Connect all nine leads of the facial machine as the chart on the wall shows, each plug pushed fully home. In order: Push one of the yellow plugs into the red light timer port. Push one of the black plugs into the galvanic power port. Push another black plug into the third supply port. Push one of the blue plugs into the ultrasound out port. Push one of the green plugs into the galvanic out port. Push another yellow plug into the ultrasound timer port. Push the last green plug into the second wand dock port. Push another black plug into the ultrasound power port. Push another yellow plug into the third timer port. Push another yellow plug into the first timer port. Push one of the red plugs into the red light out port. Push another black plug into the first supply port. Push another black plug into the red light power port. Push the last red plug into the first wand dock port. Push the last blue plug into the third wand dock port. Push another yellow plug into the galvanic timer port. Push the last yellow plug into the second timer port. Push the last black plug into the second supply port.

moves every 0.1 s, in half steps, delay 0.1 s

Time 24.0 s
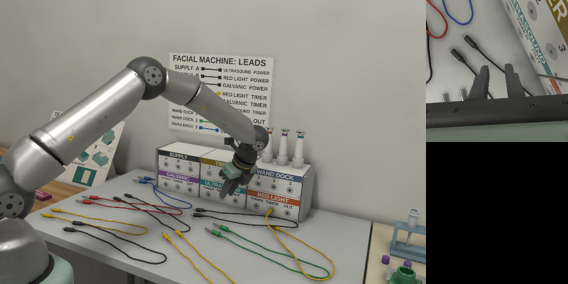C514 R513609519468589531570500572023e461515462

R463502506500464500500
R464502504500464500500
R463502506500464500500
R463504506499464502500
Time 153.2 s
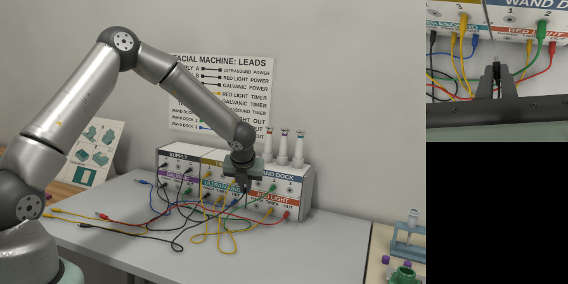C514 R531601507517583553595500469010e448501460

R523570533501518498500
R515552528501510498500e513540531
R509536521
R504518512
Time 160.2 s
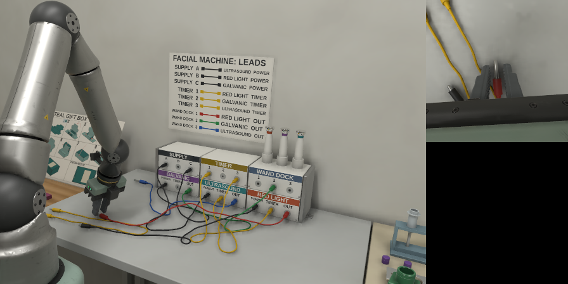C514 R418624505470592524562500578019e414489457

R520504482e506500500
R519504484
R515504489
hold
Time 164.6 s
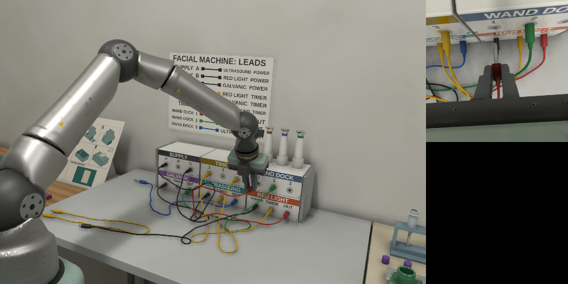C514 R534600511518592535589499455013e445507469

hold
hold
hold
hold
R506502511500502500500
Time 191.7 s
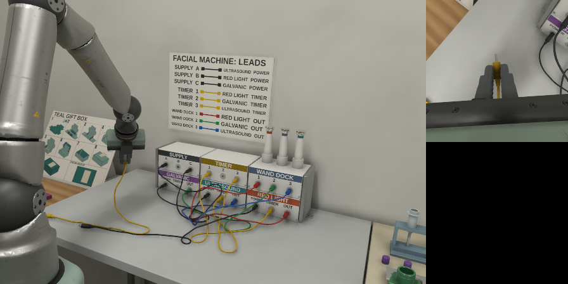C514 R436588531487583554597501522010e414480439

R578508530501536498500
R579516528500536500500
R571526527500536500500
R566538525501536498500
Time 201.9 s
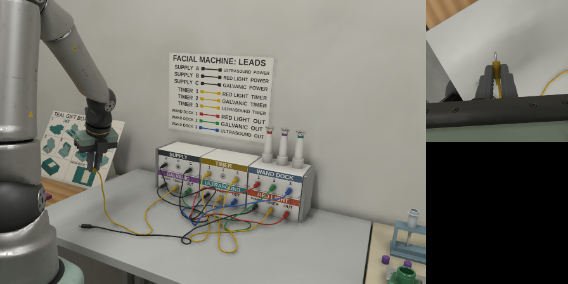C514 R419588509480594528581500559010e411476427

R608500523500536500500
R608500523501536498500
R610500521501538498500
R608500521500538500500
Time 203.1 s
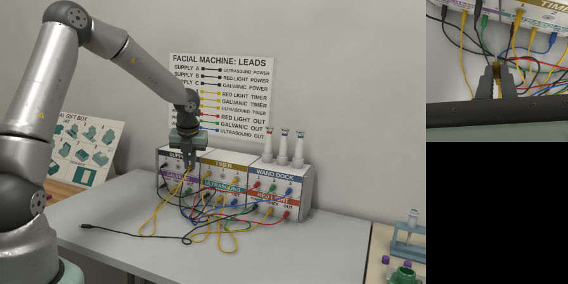C514 R492589523507594533598500478010e424491459

R577540519501532498500
R551550519501526498500
R530542523500518500500
R519528523500510500500
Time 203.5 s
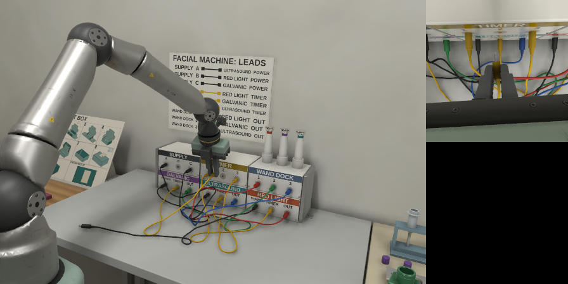C514 R506596527514594530591499459010e429499467

R507514514
hold
hold
hold
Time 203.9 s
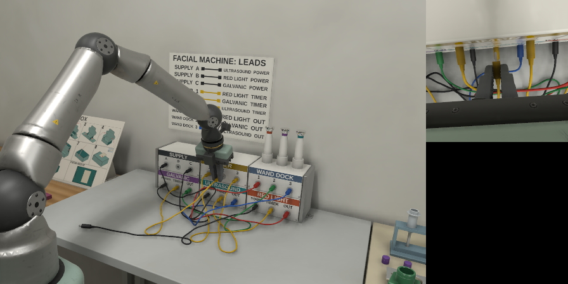C514 R509600530516594530589499455010e431503471

hold
hold
R502500505
R505502509502500501500
R506502511
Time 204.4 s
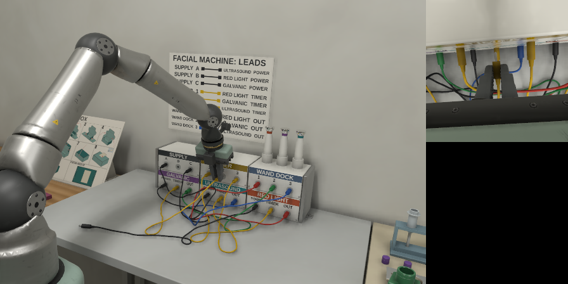C514 R509600531516594530589500455010e431503471

R505500513
R507500516
R510502517
R509500519
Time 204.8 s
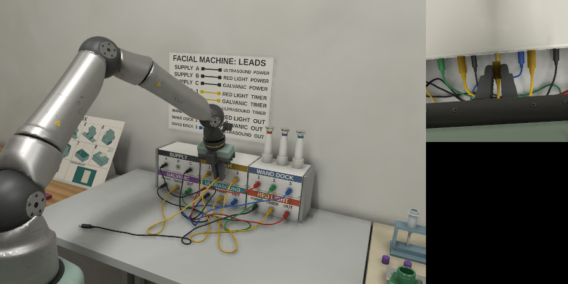C514 R510601533515594530589500455010e432505473

R509500519
R511500522e502518516
R512500524
R511498522
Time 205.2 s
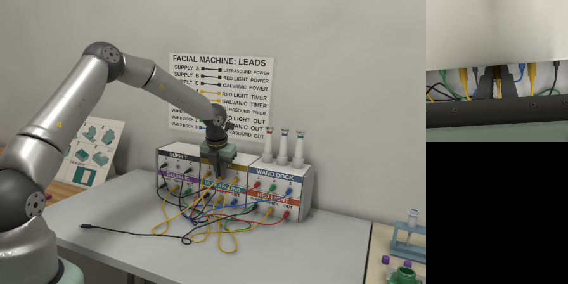C514 R511601536514595528589500455010e433509476

R509498519
R505500509
R500500500
R499500497
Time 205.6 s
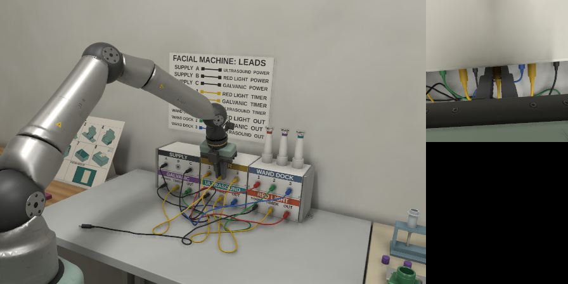C514 R511601536515594529589500455010e433508475

hold
hold
hold
R498498499500500500513
R500498500
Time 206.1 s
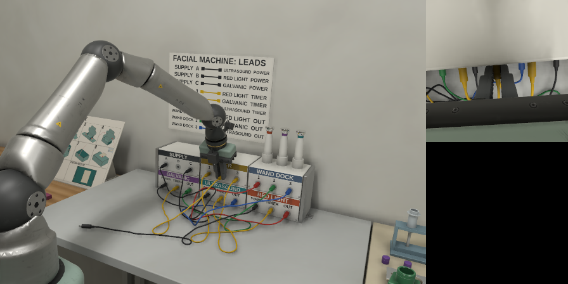C514 R511601536516594531589500455015e433507474

R500496500
R501494498
R497480492
R492468488500498500500
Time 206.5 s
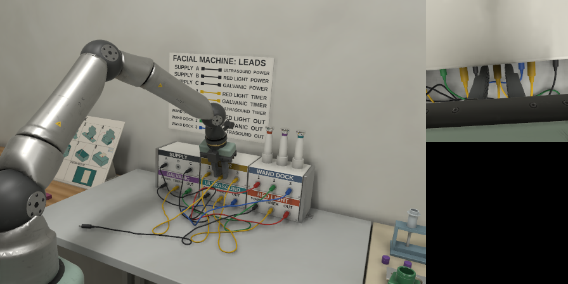C514 R511599535516594531589500455023e432507474

R479466483500488500500
R466472477500476500500
R453484472500470500500
R445494471497466501500
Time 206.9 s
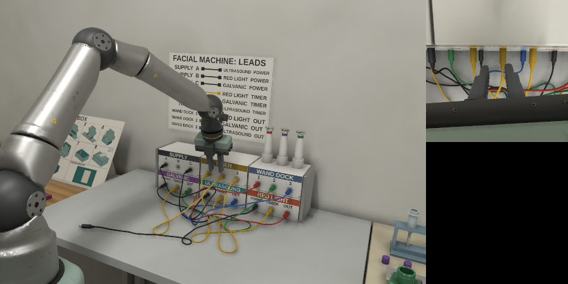C514 R506593531512594533594500466023e430500468

R438502472497464501500
R438508472500464500500
R440510471500464500500e489476469
R440512471499466502500
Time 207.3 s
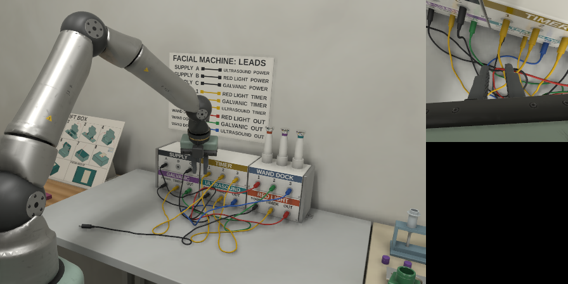C514 R491594524502594534600499496023e427492458

R438512472499466502500
R440510471500464500500
R440512473500464500500
R440512471500464500500
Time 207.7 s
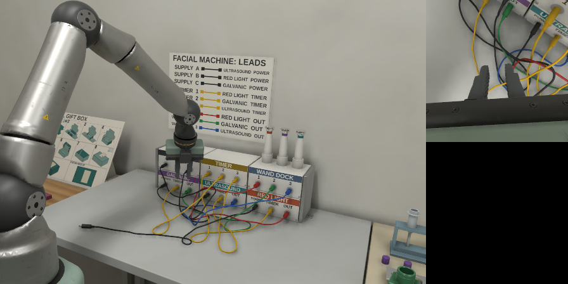C514 R477596518492594534597499523023e426487451

R440512471499464502500
R440512471499466502500
R440512471500466500500
R439512470500464500500
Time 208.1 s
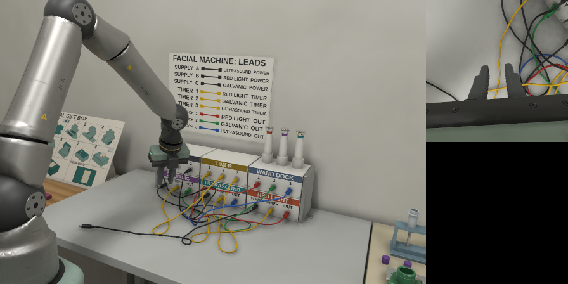C514 R465599512485594531589500546023e425485447

R439512470498464499500
R440512471498466499500
R440510471499466502500e487492490
R441512469499464502500
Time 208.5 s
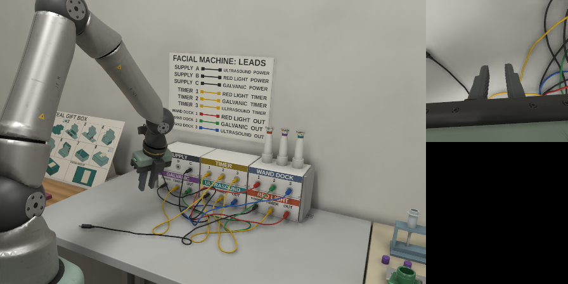C514 R452601506478594525573499568023e423482443

R440512471500464500500
R441512469500464500500
R441512469500464500500
R441512469499466502500
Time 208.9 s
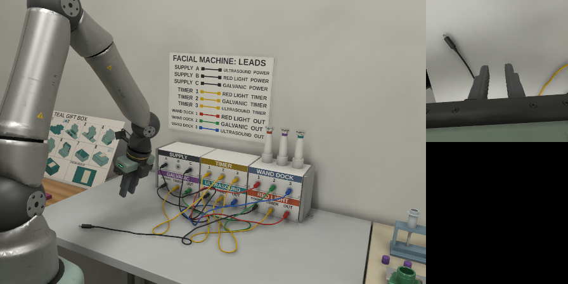C514 R438604499471594518552499586023e421481440

R439512469499466502500
R441512469500464500500
R443516470500464500500
R445518471500466500500
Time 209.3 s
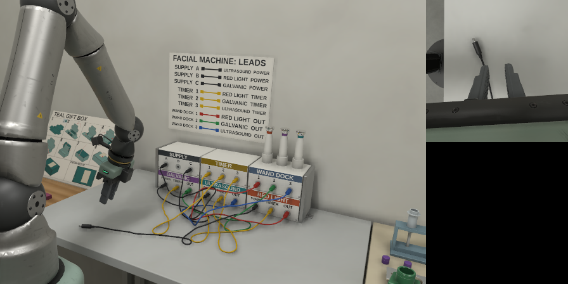C514 R424607491467594508523499597023e418480438

R454520475500470500500
R463522480498474499500
R475526488498484499500
R486526492499492502500
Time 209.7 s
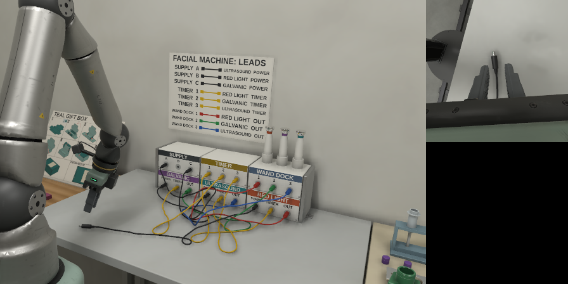C514 R415612487467594501504500600023e417481441

R493516495
hold
hold
hold
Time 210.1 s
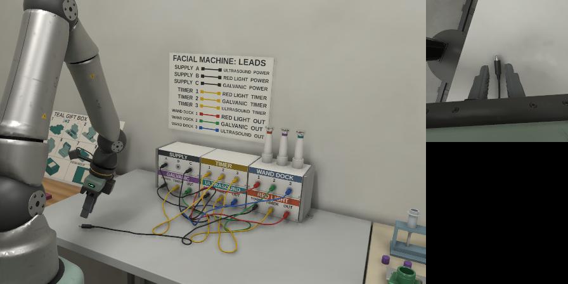C514 R414615486466594501503500600023e417482443

R501516503
R501534503e502516531
R502540501e504520536
R500536500e510518534
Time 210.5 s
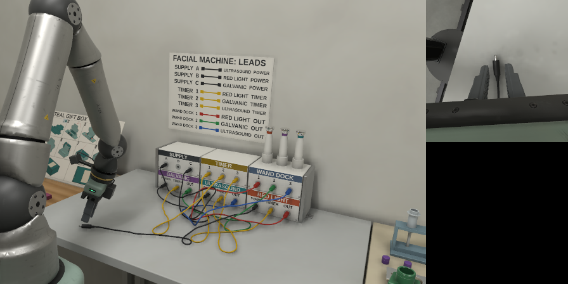C514 R414619487466594501503500600023e418484447

R500526500
R500516500
hold
hold
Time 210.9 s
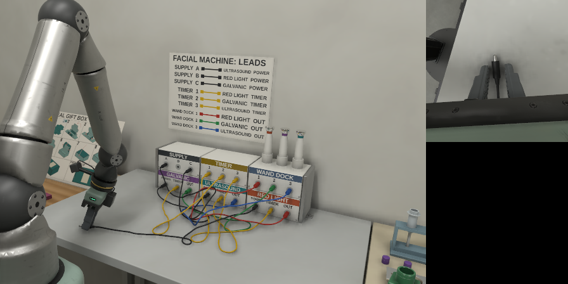C514 R414624487466594501503500600023e420487452

R500500500501500498477
hold
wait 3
R500498500
R500494500
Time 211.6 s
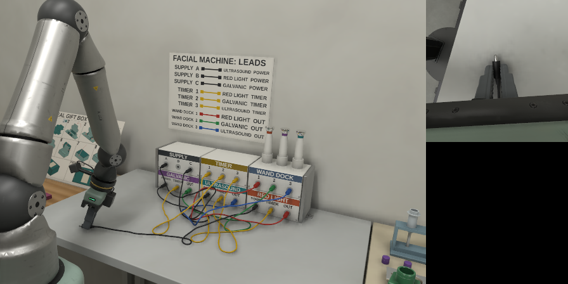C514 R414624487466594501503500600010e420486452

R501484503
R503472503500502500500
R504466506499510502500
R509464510499520502500
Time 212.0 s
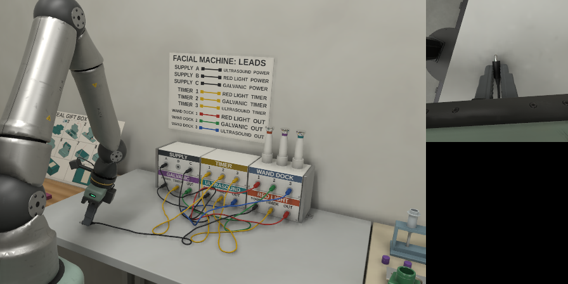C514 R415620487466594502505500600010e418484447

R516464519500528500500
R521464528500534500500
R525470534500534500500
R530478538500536500500
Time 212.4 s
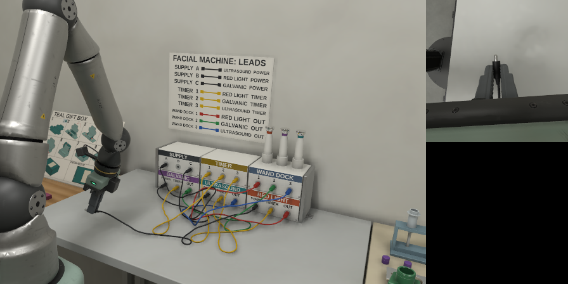C514 R419612492467594509527500596010e417481441

R533482540500536500500
R533486540502536501500
R533488540503536499500
R533490540501536498500
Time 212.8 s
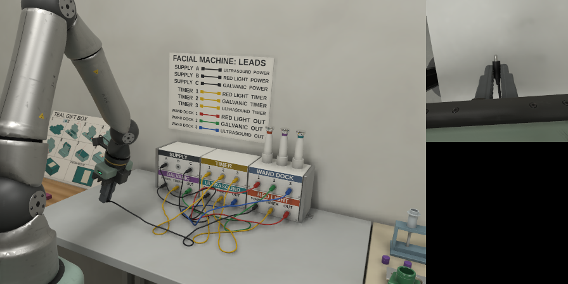C514 R426608501471594518553500585010e418481441

R533490542500534500500
R535492542500534500500
R535490540500536500500e493506517
R535490540500536500500
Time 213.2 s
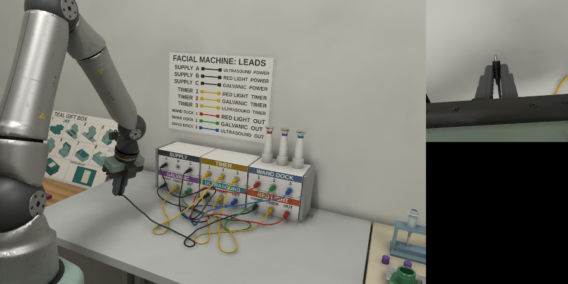C514 R433606509476594525571500570010e418482444

R533490540501536498500
R535490540501536498500
R536490539502536501500
R536492539502536501500
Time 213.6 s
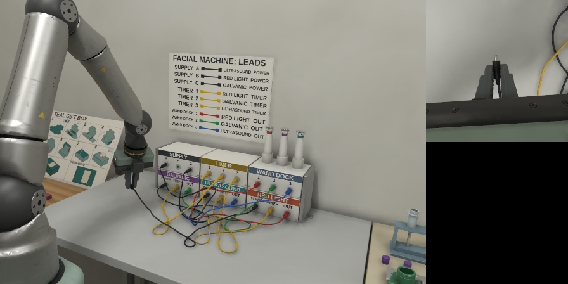C514 R441604519485594531589499545010e416484448

R534490538500536500500
R533490540500534500500
R535492540501534498500
R536490539501536498500
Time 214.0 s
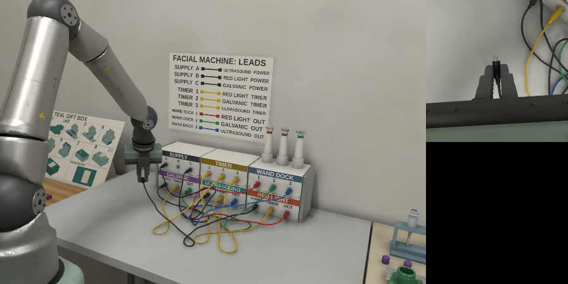C514 R449602528494594534598500519010e414486453

R534490538500536500500
R536490539500536500500e478520532
R536492539500536500500e475524535
R534494538503536499500
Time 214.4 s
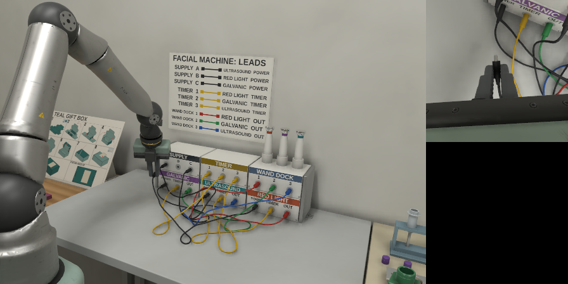C514 R457600536503594534600500491010e410491460

R536494539503536499500
R534494538500534500500
R529500536500530500500
R525504530500526500500
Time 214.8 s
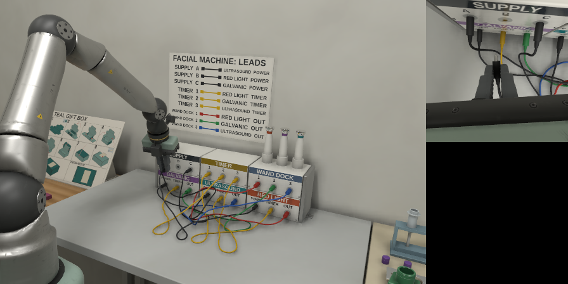C514 R465598545512594533594500465010e406497468

R518506525500516500500
R514508523501508498500
R509506515
hold
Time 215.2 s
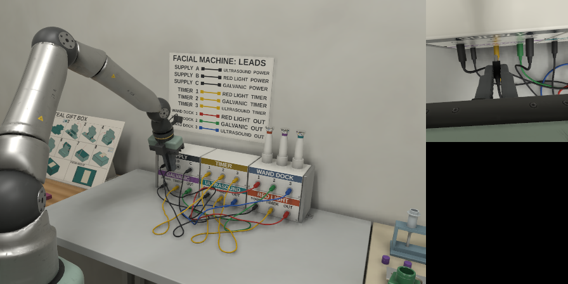C514 R469600550516594531589499455010e406502473

hold
R502504505499500502500
R504506512
R507504516499500502500
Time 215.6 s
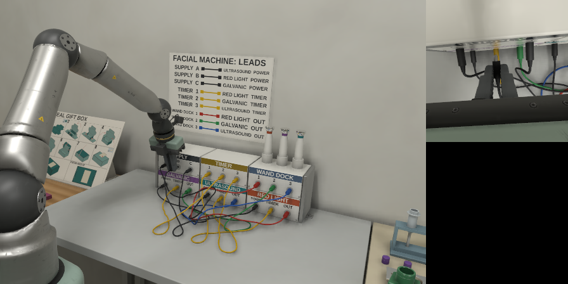C514 R469600551516594531589500455010e406502474

R507500516
R507500514
R507500514
R508500516
